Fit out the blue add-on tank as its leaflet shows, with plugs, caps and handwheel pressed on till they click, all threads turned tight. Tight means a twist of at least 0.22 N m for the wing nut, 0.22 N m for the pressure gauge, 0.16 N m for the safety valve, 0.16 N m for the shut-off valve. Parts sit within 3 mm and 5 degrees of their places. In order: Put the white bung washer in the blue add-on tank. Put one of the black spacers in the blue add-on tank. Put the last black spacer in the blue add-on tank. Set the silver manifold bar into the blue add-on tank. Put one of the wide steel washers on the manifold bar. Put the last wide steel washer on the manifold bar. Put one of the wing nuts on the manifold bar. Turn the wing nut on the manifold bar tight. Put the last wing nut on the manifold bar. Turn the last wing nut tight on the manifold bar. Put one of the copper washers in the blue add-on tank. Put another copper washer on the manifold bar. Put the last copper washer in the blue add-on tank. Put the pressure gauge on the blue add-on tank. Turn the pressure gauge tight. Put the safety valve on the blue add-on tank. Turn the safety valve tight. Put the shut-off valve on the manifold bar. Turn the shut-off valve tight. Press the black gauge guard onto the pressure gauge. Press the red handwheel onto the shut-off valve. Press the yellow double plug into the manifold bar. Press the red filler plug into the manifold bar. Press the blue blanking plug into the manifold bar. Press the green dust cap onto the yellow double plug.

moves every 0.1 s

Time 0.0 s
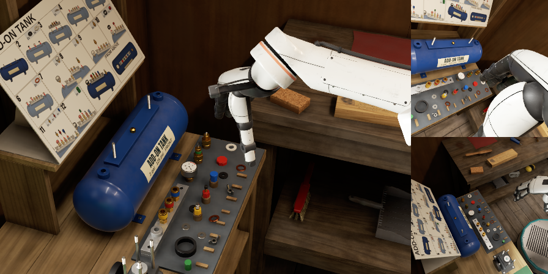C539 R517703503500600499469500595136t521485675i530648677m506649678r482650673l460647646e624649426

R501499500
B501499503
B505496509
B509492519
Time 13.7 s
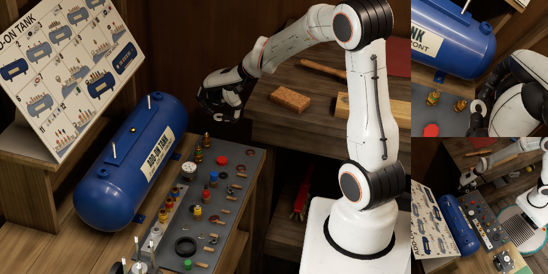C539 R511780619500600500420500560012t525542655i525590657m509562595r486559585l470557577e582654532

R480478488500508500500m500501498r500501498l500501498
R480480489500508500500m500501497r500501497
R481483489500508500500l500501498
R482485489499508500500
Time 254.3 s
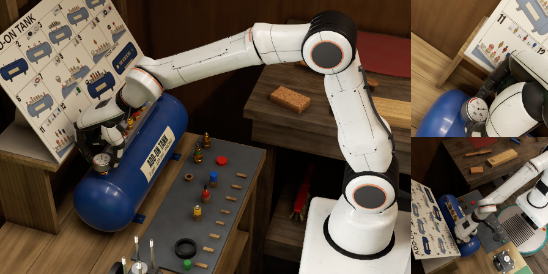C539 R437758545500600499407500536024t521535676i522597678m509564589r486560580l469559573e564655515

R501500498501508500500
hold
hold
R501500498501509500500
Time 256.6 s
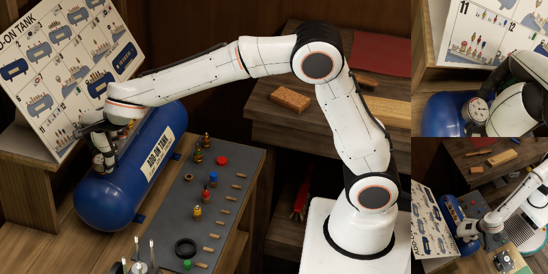C539 R437759545500600500445500584029t520532676i521600678m509564589r485561579l469559572e557658510

Rt501496500i500506500m500499508l500500504
Ri500504500m500499508r500497508l501497507
Rm499500509r500498506l501499504
Rt500499501m499499508l501498507
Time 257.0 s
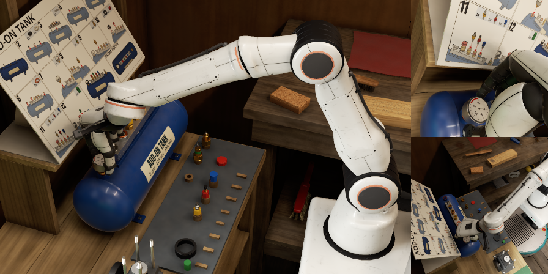C539 R437759545500600500445500584034t521528676i521605678m509563598r485558586l469557579e557658510

R501499499500498500500m500499507r500500503l501499505
R501499499500493500500m500500503r500500503l501498504
R501499499500481500500m500500502r500500503l501500502
R501499498499470500500r500500503l501500501
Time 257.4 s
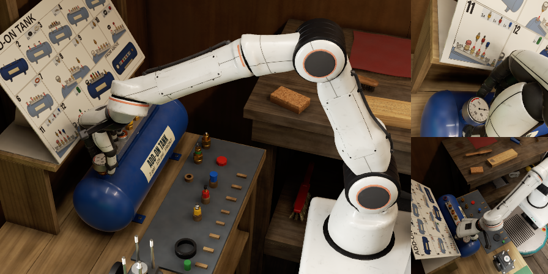C539 R437759545501600500434500575035t521527677i521605678m509562604r486558590l469555584e559657511

R502499499499470500500r500500503
R501498500500476501500r500500503
R500499499500479501500
R501499499499480501500
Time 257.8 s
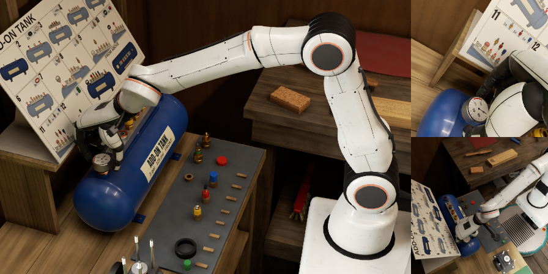C539 R437759545501600501410501543035t521527677i521605678m509562605r486558593l470556584e563655514

R501499499499480501500
R501498500499480501500
R500499500499481500500
R500499499499481500500
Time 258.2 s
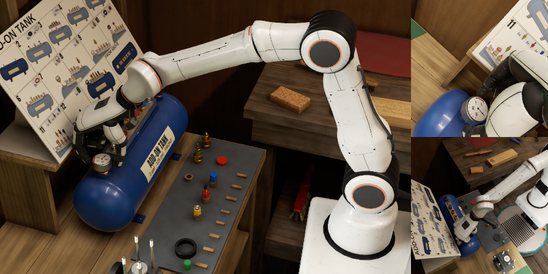C539 R437758545501600501401501514035t521527677i521605678m509562605r486558594l470556584e563656516

R500499498499480501500
R501499498499479501500
R500499499499477500500
R500499499498473500500
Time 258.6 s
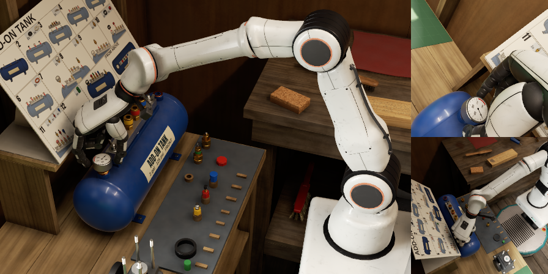C539 R437758545500600502402501482035t521527677i521605678m509562605r486558594l470556584e560658520

R500500499498473500500t500504500i500497500
R500500499499483500500t500506500i500495500
Rt500506500
R501499498t500505500i500495500
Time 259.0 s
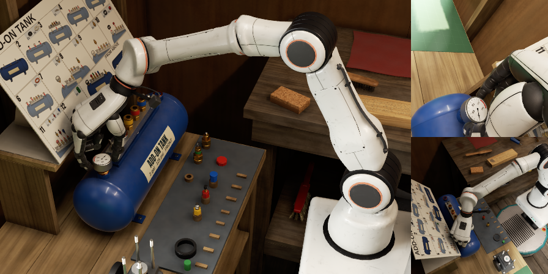C539 R437758545500600501410500456028t521532677i522602678m509562605r486558594l470556584e555661524

R501499499499500500500t500500499i500495500
Ri499495500
Rt501501500i500499500
Rt501515497i501489497m500500498r500500498l500500499
Rt502528493i503476493m500500495r500500496l501500496
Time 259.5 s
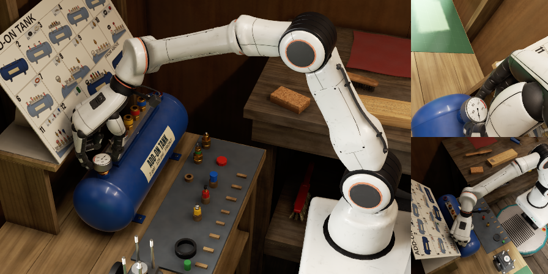C539 R437758545500600500410500456025t521533677i522598678m509562605r486558593l470556584e555661524

Rt503537489i504467489r500500496
R501499498t503535490m500500495r500500496l501501496
Rm500500496r500500496l501501496
R500499498500502500500m500500496r500501496
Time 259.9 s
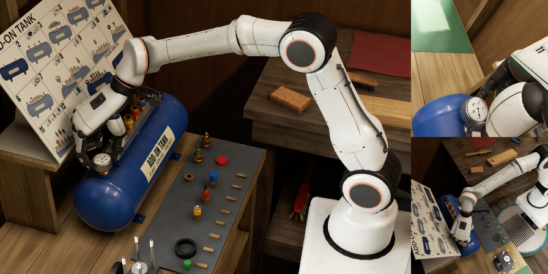C539 R437758545500600500410500456023t521535676i521597677m509562598r486557588l470557579e555661524

R500499498500510500500m500500496r500501496l500501497
R501499499500518500500m500500496r500501496l500501497
R501499499500522501500m500500496r500501496l500501497
R501499498501523501500m500501496r500501496l500501497
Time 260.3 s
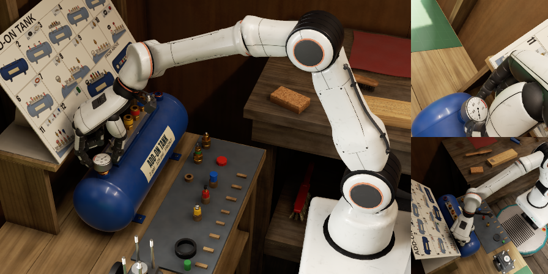C539 R437758545501600499402500478023t521535676i521597677m509562593r486558583l470558575e559658521

R501500498501523500500
R501499498501521500500m500502498r499502498l500501498
R501499498501513501500
hold
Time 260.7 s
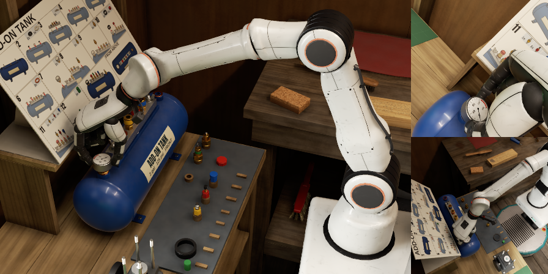C539 R437758545500600499400500507024t520535676i521597677m509564590r486560580l469559572e562656518

R500499498501501500500
hold
hold
R501500499501508500500
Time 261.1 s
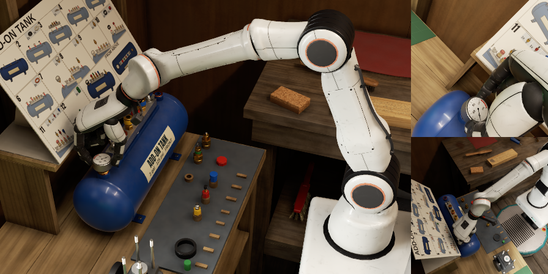C539 R437758545501600499400501508024t520535676i521597677m509564590r486560580l469559572e562656517

R501500498501516500500
R501500498500519500500
R501500498500520500500
R501500498501519500500
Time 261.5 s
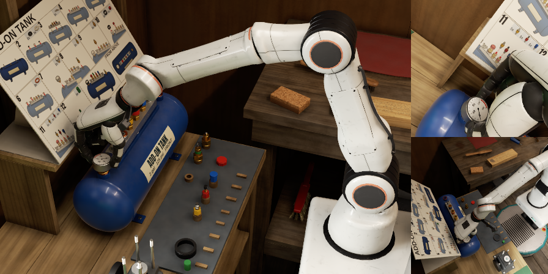C539 R437758545501600499406501534024t520535676i521597677m509564590r486560580l469559572e563655515

R501499498501515500500
R501499498501508500500
hold
hold
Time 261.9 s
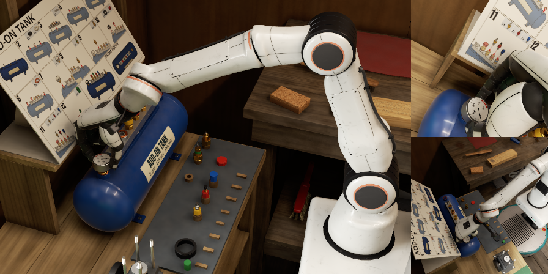C539 R437758545500600499412501547024t519535676i521597677m509564590r486560580l469559572e563655513

R501500498501511500500
R501500498501522500500
R501500498501526500500
R501500498501526500500
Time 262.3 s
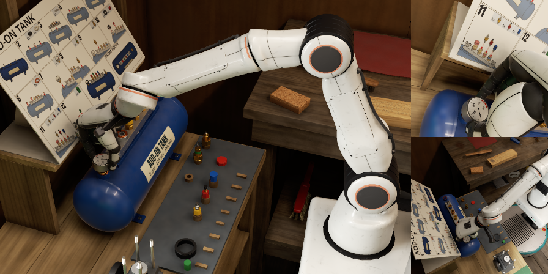C539 R437758545500600499426501568024t518535676i521597678m509564590r486560580l469559572e561656512

R501499499501519500500
hold
Rt510534490m500500499r500501499
hold
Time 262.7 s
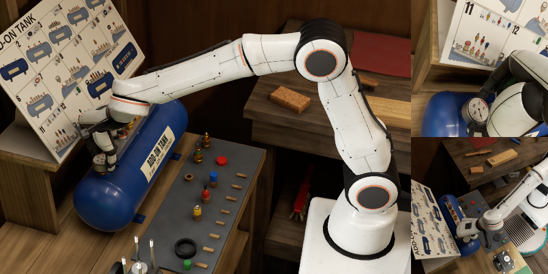C539 R437758545500600500438500579024t516535676i521597677m509564589r486560580l469559572e559657511

hold
R501500499500505500500
R501500498500510500500
R501500498501508500500
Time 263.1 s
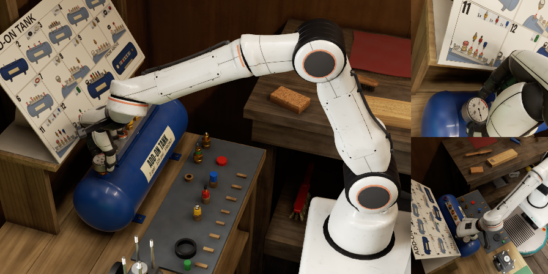C539 R437758545500600499443501582024t517535676i521597677m509564589r486561579l469559572e558658510

hold
hold
Rt509530492i504472492
R501499499500502500500t504513498i502488498
Rt500499500i500501500
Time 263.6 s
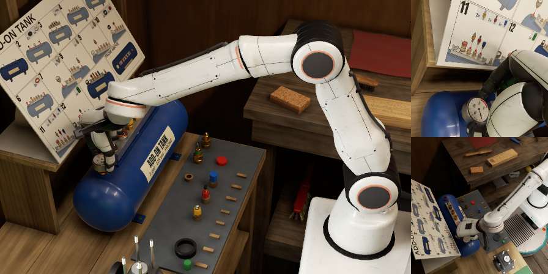C539 R437758545500600500445500583024t516535676i521598678m509564589r486561579l469559572e557658510

Rt500499500
Rt500499500i499502500
R501500499t501498500i500501500
Rt501495500i500504500m500500501r500500501l500500501
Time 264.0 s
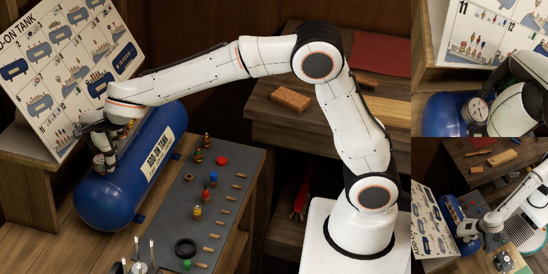C539 R437758545500600500446500584029t516532676i521601678m509564589r486561579l469559572e557658510

Rt504493500i501506500m500499507r500499502l500499502
Rt504496500m500497510r500497509l501497508
Ri500501500m500498511r500498506l501498505
Rt502501500m500500508r500496506l501498508
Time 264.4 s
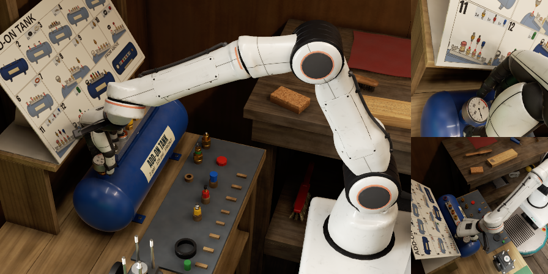C539 R437759545500600500446500584035t520527676i521605678m509561600r486558587l469557578e557658510

R501499499500497500500i500499500m500501506r500498505l501499506
R501499499500494500500
R501499499500483500500m500500502r500500503
R501499498500471500500r500501502
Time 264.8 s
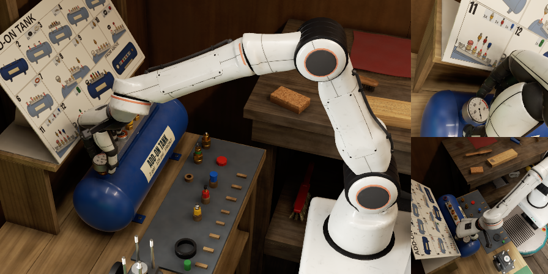C539 R437759545501600500431501572034t521528676i521605678m509562605r486556592l470555584e559657511

R502499499500471500500r500501502
R501498500500475501500r500501502
R500499499499478501500
R501499499499479501500
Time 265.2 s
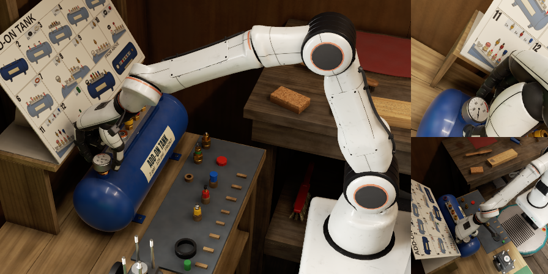C539 R437759545501600500409501541034t521528676i521605678m509562605r486557594l470556584e563655513

R501499500499480501500
R501498500499481501500
R500499499499481500500
R500499499499481500500
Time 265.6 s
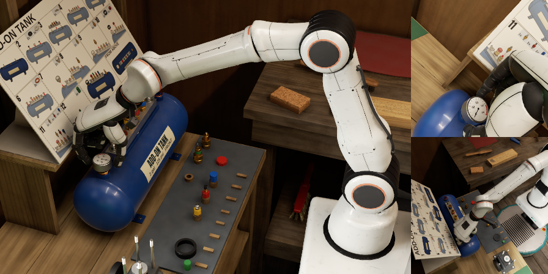C539 R437758545501600501401501512034t521528676i521605678m509562605r486557594l470556584e563656516

R500499499499480501500
R501499498499479501500
R501499499499477500500
R500499499499473500500
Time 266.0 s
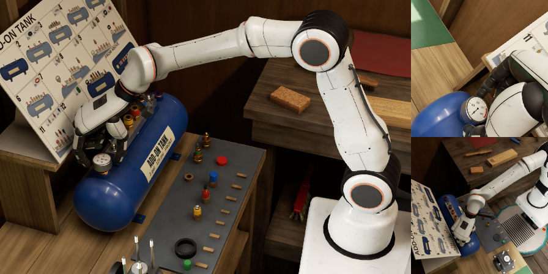C539 R437758546500600501402501478034t521528676i521605678m509562605r486557594l470556584e560658520

R500500499498472500500t500501500i500499500
R500499499498480500500t500505500i500495500
hold
R501499498t500504500i500495500
